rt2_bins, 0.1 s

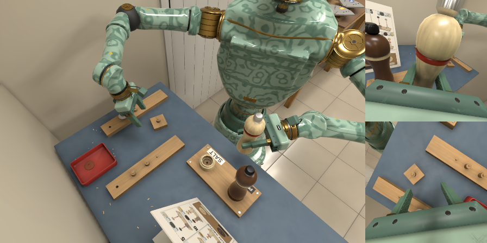R 490 -368 968, -9 28 -96, 95 31 0, 72. L 479 11 1016, 47 -86 -21, -88 -48 -1, 41. Base. Camera 863 -25 1605, -52 -24 -82, -38 92 -2

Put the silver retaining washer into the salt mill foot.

0 124 108 123 115 124 128 87 128 128 128 128 128 128 183 128 128 128
